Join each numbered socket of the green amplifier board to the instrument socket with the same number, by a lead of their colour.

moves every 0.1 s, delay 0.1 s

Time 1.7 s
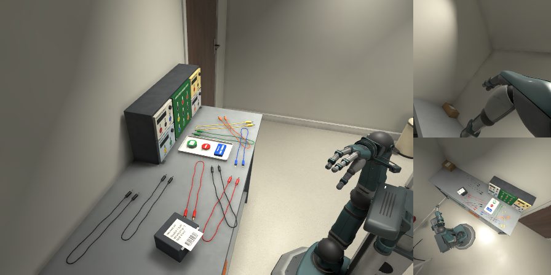C536 R591627379432554450450416477096t515488623i521606624m504606625e664707431

hold
R500499500
R500497500e500497500
R500493500e501493501
R500490500e501489501
R500487500e501487501
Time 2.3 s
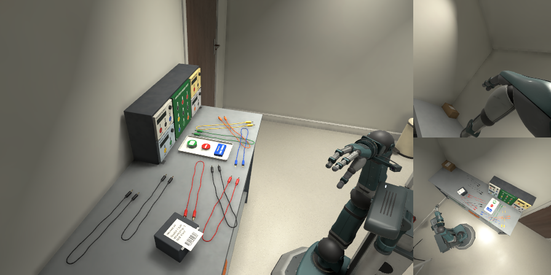C536 R591625379432554450450416477096t515488623i521606624m504606625e664705431

R500484500e501484500
R500481500e500481500
R500478500e498479499
R500476500e495478497
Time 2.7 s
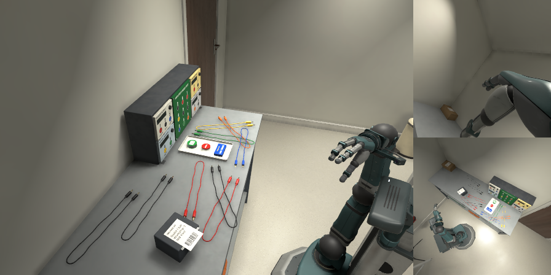C536 R591618379432554450450416477096t515488623i521606624m504606625e664698431

R500475500e492478495
R500478500e496479498
R500479500e499480499
R500479500e500480500
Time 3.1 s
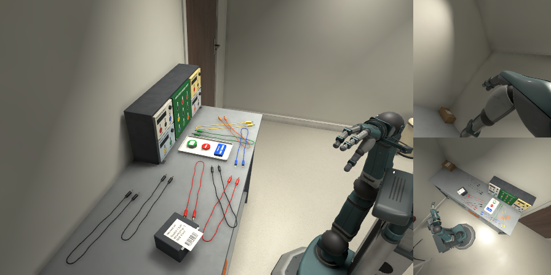C536 R591608379432554450450416477096t515488623i521606624m504606625e661689429

R500480500e500480500
R501481501e502480501
R500480500e501480501
R500479500e500479500
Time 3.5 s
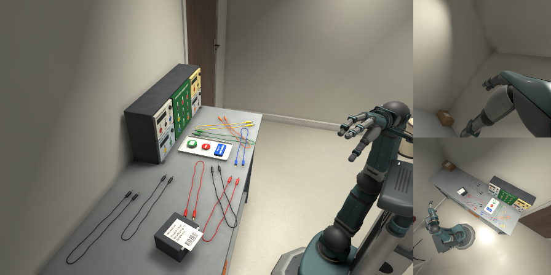C536 R591599379432554450450416477096t515488623i521606624m504606625e661680429

R500480500e501480501
R500479500e499480500
R500479500e500479500
R499479500e500479500
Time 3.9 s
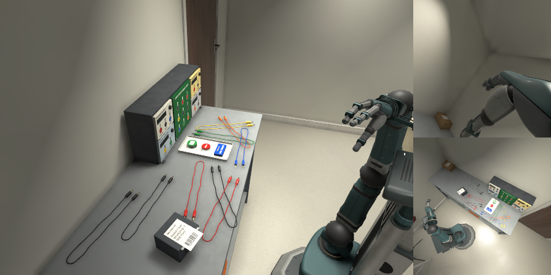C536 R591590379432554450450416477096t515488623i521606624m504606625e661671429

R500479500e501479501
R500479500e500479500
R501479500e500479500
R500480500e501480501
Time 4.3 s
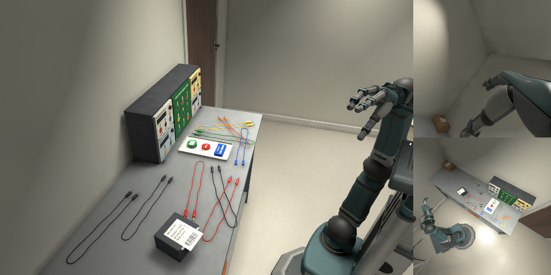C536 R591580379432554450450416477096t515488623i521606624m504606625e661662429

R500481500e502480501
R500480500e501480501
R500479500e499479499
R500479500e499480500
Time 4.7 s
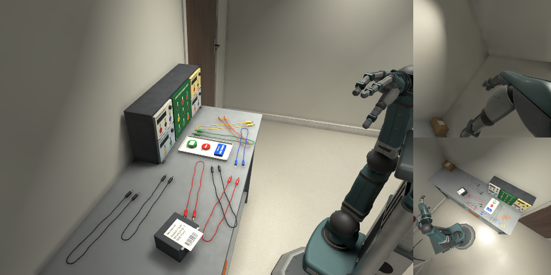C536 R591572379432554450450416477096t515488623i521606624m504606625e662653429

R500480500e501480501
R500479500e500480500
R500480500e501480501
R500480500e500480500
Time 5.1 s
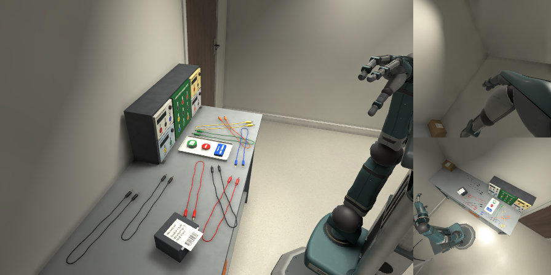C536 R591562379432554450450416477096t515488623i521606624m504606625e661644429

R501480501e501480501
R500480500e501480501
R500480500e501480500
R500480500e500480500
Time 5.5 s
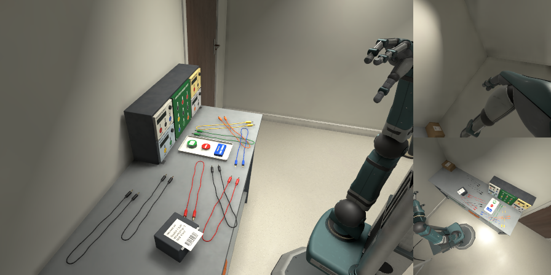C536 R591554379432554450450416477096t515488623i521606624m504606625e662635429

R500479500e499480499
R500480500e500480500
R500480500e501480500
R500479500e500480500
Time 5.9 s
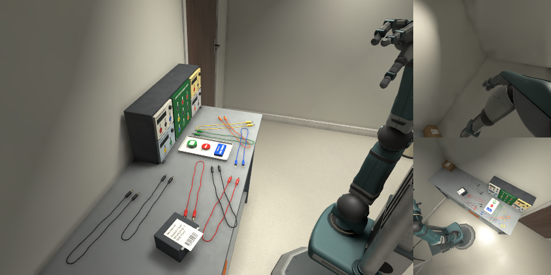C536 R591545379432554450450416477096t515488623i521606624m504606625e661626429

R500479500e500479500
R500480500e501480501
R500480500e501480501
R500481500e503480502
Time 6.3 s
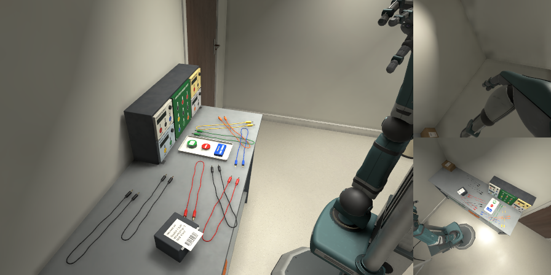C536 R591536379432554450450416477096t515488623i521606624m504606625e662617429

R500484500e508481505
R501487501e508484505
R501490501e504489502
R499494500e500494500
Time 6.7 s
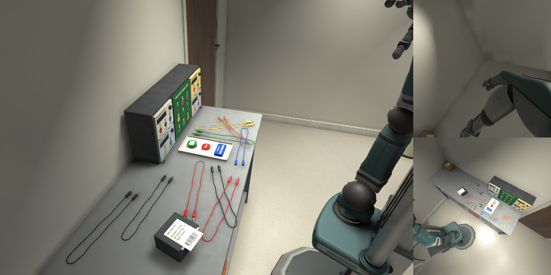C536 R591529379432554450450416477096t515488623i521606624m504606625e664609431

R499497500e499497499
hold
hold
hold
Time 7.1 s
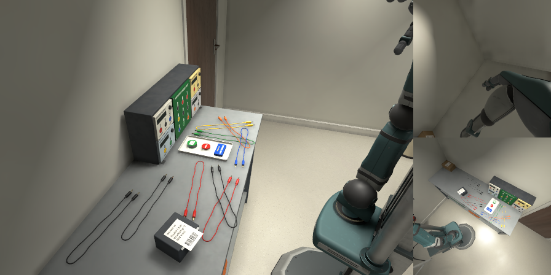C536 R591527379432554451450416477096t515488623i521606624m504606625e664607431

R500499500
R500495500e500495500
R500488500e500488500
R500482500e500482500
R500477500e495479497
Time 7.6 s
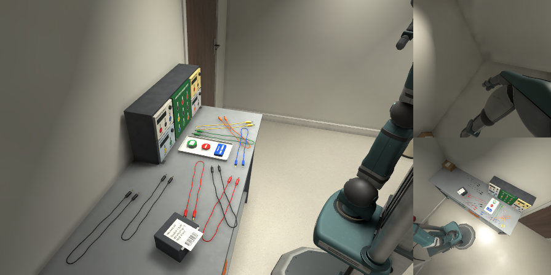C536 R591523379432554451450416477096t515488623i521606624m504606625e664604431

R500474500e490478494
R500476500e493479496
R500479500e499480499
R501480500e500480500
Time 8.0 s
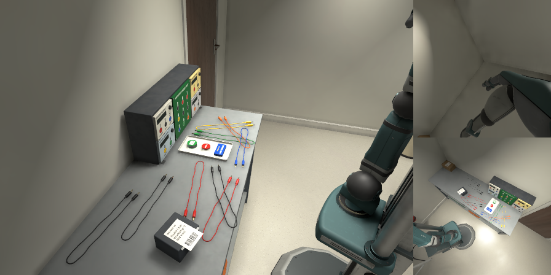C536 R591513379432554451450416477096t515488623i521606624m504606625e661595429

R500481500e502480501
R499480500e500480500
R500479500e499480500
R500480500e502480501
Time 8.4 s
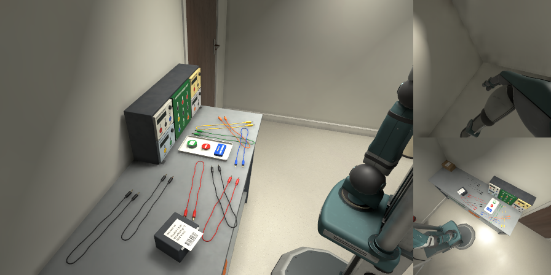C536 R591504379432554450450416477096t515488623i521606624m504606625e661586429

R500480500e501479501
R501479501e500479500
R500480500e500480500
R500483500e505481503
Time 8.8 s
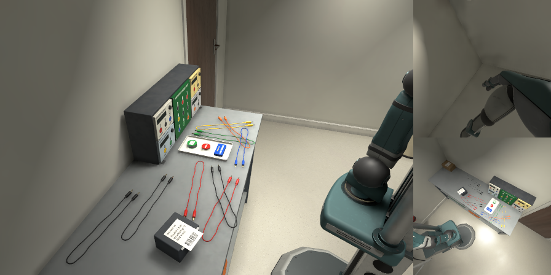C536 R591495379432554450450416477096t515488623i521606624m504606625e661577429

R500488500e511484507
Re508492505
hold
hold
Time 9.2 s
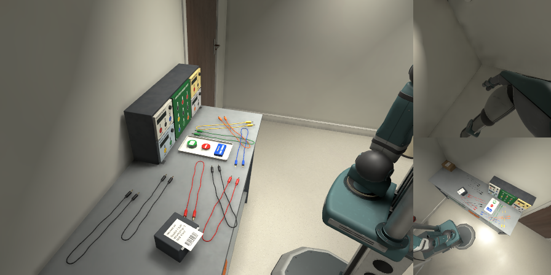C536 R591491379432554450450416477096t515488623i521606624m504606625e665571431

hold
hold
hold
Ri499500500m500493500
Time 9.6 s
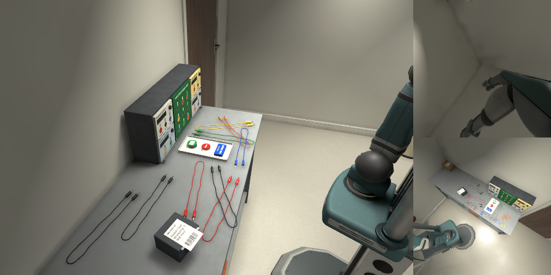C536 R591491379432554450450416477096t515488623i521606624m504606625e664571431

Ri497500500m500467494
Ri495500500m501444473
Ri495500500m502448456
Rm502470460
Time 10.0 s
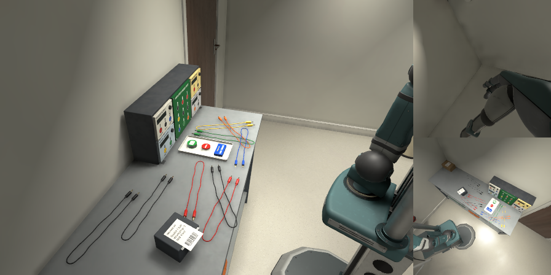C536 R591491379432554450450416477080t515488623i517605624m504561611e664571431

Rm501491477
Rm500498492
Rm500499494
hold
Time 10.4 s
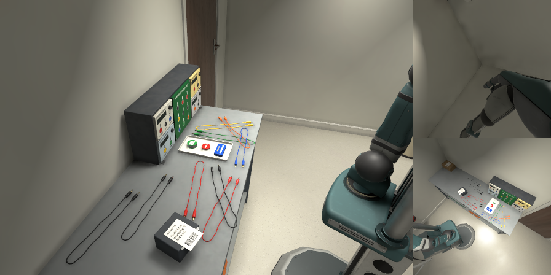C536 R591491379432554450450416477072t515488623i515605624m506544578e664571431

hold
hold
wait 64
B501500503
B503500510
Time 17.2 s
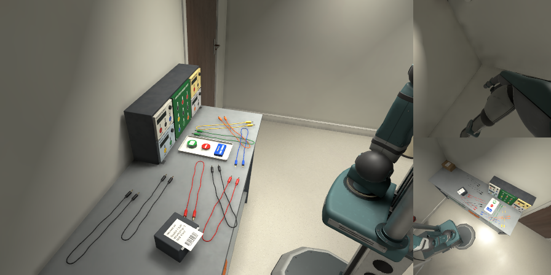C536 R591491379432554450450416477071t515488623i515605624m506543574e664571431

B505500520
B507500529
B510500538
B512500546
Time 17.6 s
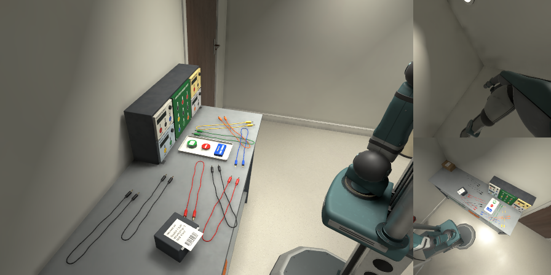C536 R592491377435554447451416475071t515488623i515605624m506543574e662571432

B514501554
B515501560
R501500499 B517501564
B518501569
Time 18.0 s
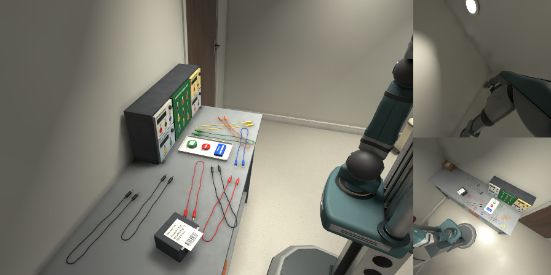C536 R593491370444554437456416467071t515488623i515605624m506543574e653571435

B519501574
R500500500500500500500 B520502578
B521502580
B521502580
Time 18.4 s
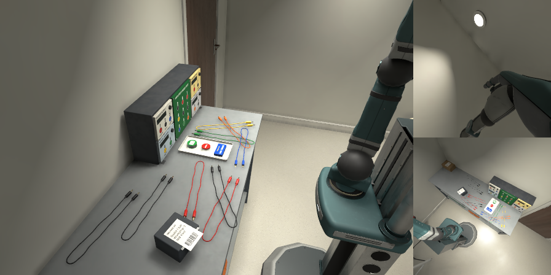C536 R598491360460554426465416458071t515488623i515605624m506543574e642571437

B521502579
B521502578
B520502576
B519502572
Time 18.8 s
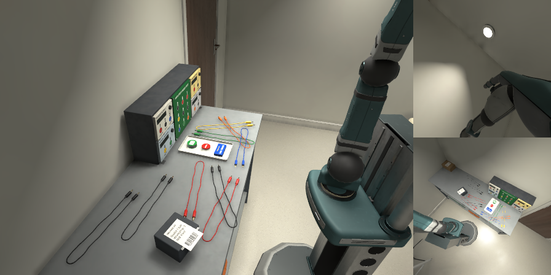C536 R605491351479554418476416451071t515488623i515605624m506543574e628571437

B517501567
B516501562
B515501558
B513501551
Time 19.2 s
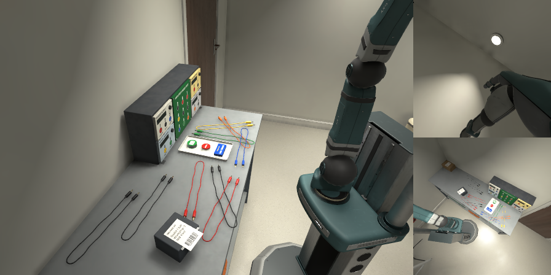C536 R612491345496554416487416447071t515488623i515605624m506543574e617571434

B511501542
B509501534
B507501526
B504501517
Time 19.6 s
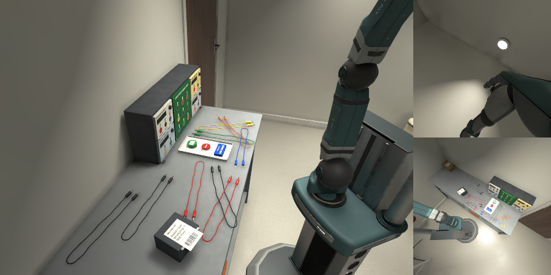C536 R617491341508554416494416446071t515488623i515605624m506543574e610571430

R500499500
hold
R500500500
hold
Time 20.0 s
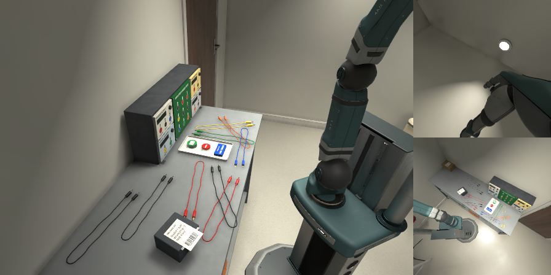C536 R619491341510554416496416445071t515488623i515605624m506543574e609571429

hold
hold
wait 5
R496504493500502499500t500511501i500484500
R491508484501504499500i500483498
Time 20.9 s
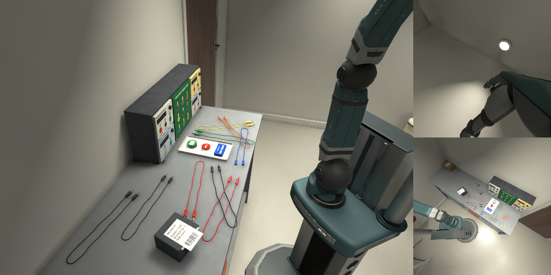C536 R619491341510554416496416445071t515488623i515605624m506543574e609571429

R485513474502506498500t500513501i500485496
R479518466502508497500t500510497i501486483
R472523462502510497500t500511490i501488485
R467526462502510496500t501513483i501490489
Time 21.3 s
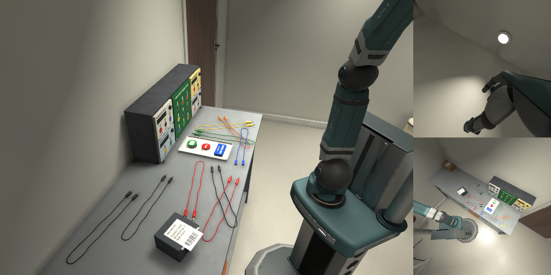C536 R612497330505556417488418444046t515502624i515584619m506543574e611571429

R464528464502510496500t501510485i501491497
R462529465502510496500t501511491i501492500
R459529468502510496500t500511497
R456530472502511496500t501510499i501495500
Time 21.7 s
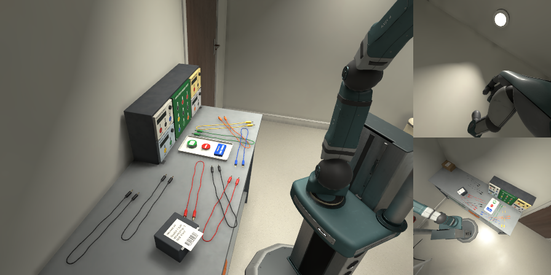C536 R597509314496558419475421444025t517516608i517571608m506543574e613571428

R454530478502511496500t499501499i500497499
R452530483501511495500t500506497i501490496m500500498
R451531487501511495500t500500499i500499500m500501500
R450532490501511495500t501502500
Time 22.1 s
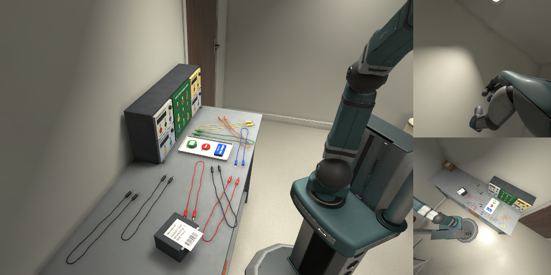C536 R578522304488561422461424447015t516524606i518565607m506543574e614570425

R449531494501511495500t501500501i500502501
R448531499501511495500t501507498i501493497m500500498
R448531503501511496500t500502500i499501500m500499500
R448531507501511496500i499502501m500500501
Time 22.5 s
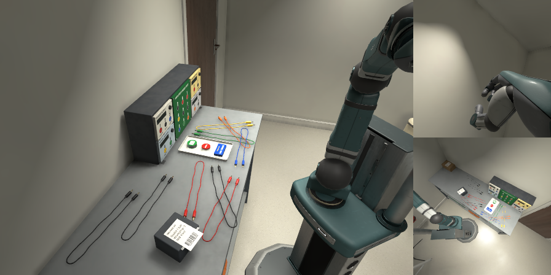C536 R557536300481563425447429454011t517527606i518563607m506544574e615570422

R449530510500512495500
R450530514500512495500t500499501
R450530518500512495500
R451530520500512495500
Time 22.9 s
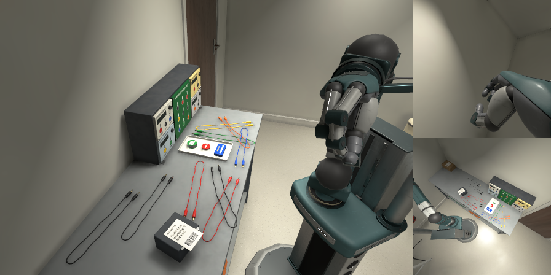C536 R535550304473565429435433463011t517528606i517565608m506544575e615570419

R453530523500512496500
R454529527499512496500
R455528530499512495500
R457528532499512495500
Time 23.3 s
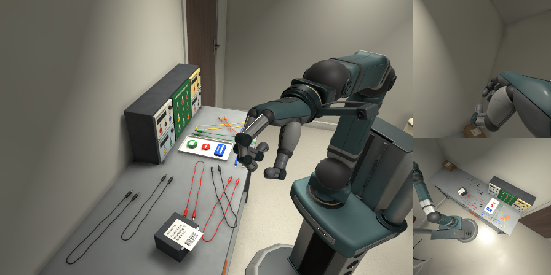C536 R515563314466567433425438476011t517528606i517565608m506544575e614570417

R459528535499512495500
R461527538499512495500
R462526541499512496500
R464526542499512496500
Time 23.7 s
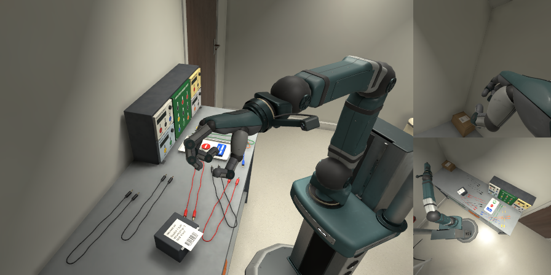C536 R497575328461568438417444491011t517528606i517565608m506544575e613569414

R466526544498512496500
R468524546498512496500
R471523549498513495500
R473523550497513495500
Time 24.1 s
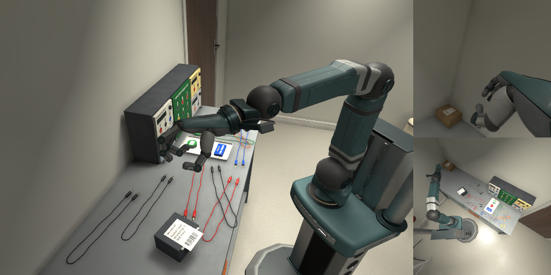C536 R483587346454569444414450508011t517528606i517565608m506544575e611569413

R475522552497513496500
R477522553498513496500
R480520554498513496500
R484518552497512497500
